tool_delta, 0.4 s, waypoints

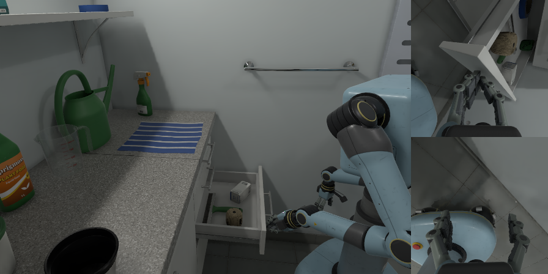R 607 997 1144, 0 100 0, 81 0 59, 104. L 250 833 875, -42 70 57, -41 -71 57, 0. Camera 1360, -1 43 90, 100 3 0

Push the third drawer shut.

R500500500 L543529531494505496501
